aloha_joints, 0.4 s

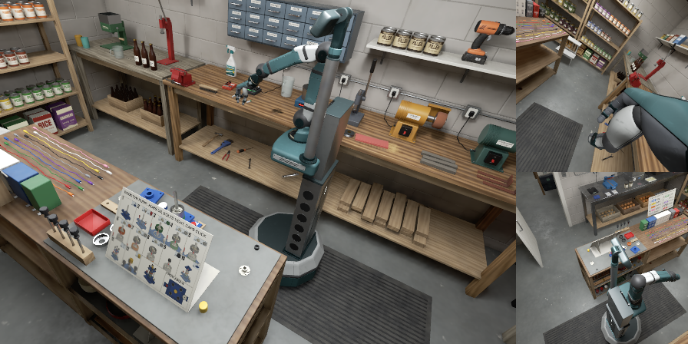R joints 3 -13 135 20 10, 460 0 338, 2 10 -99, 98 -19 0, 13, tips 15 27 124, 16 67 125, 6 43 74. Torso joints 675. Base. Camera -362 1280 1008, 36 -70 -61, -85 -52 9
[0.050, -0.220, 2.356, 0.353, 0.173, 0.13, 0.015, 0.027, 0.124, 0.016, 0.067, 0.125, 0.006, 0.043, 0.074, 0.675, 0.000, 0.000, 0.000]

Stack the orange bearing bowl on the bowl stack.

[0.049, -0.220, 2.356, 0.353, 0.174, 0.14, 0.015, 0.027, 0.124, 0.015, 0.066, 0.125, 0.006, 0.043, 0.074, 0.675, 0.109, 0.009, 0.169]
